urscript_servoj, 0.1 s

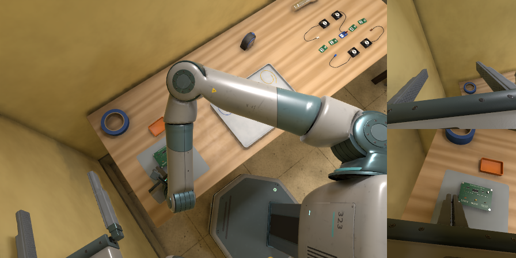R joints 85 18 -121 113 -130 89 145, 578 -140 41, 44 -35 -83, -62 -78 0, 4. L joints 56 -11 -1 115 36 -105 169, 687 -14 508, 61 -72 -32, -77 -64 -1, 128. Torso joints 760. Camera 449 -44 997, 2 -29 -96, -99 -16 3
servoj([1.4899, 0.3106, -2.1184, 1.9668, -2.2713, 1.5581, 2.5280]) # right
rq_move(246) # right
servoj([0.9779, -0.1968, -0.0152, 2.0048, 0.6370, -1.8349, 2.9497]) # left
rq_move(0) # left
set_torso([0.760])

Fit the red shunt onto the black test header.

servoj([1.4992, 0.4147, -2.1308, 2.0866, -2.2883, 1.6033, 2.5906]) # right
rq_move(255) # right
servoj([0.9781, -0.1971, -0.0159, 2.0049, 0.6362, -1.8352, 2.9502]) # left
